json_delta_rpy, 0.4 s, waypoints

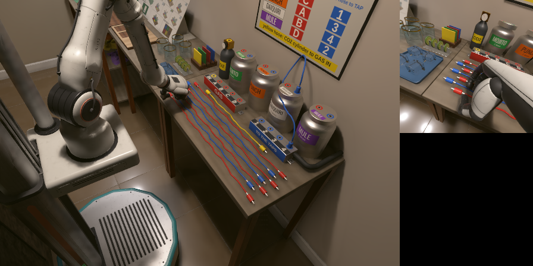R 499 293 22, -1 34 -94, 100 3 0, 13, tips 24 42 155, 24 92 156, 9 61 105, -14 57 94, -30 55 85. Base. Camera 69 -696 866, 36 59 -72, 87 -50 2

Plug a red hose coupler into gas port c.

{"arm": {"position": {"x": -12.7, "y": 17.4, "z": -13.6}, "rotation": {"roll": 0.0, "pitch": -0.5, "yaw": 3.5}, "thumb": {"thumb_x": -0.4, "thumb_y": -0.2, "thumb_z": -0.4}, "index": {"index_x": 0.1, "index_y": -0.8, "index_z": -0.4}, "middle": {"middle_x": -0.4, "middle_y": 0.4, "middle_z": -0.2}, "ring": {"ring_x": -0.1, "ring_y": 0.0, "ring_z": 0.1}, "little": {"little_x": -0.5, "little_y": 0.8, "little_z": -0.7}}}
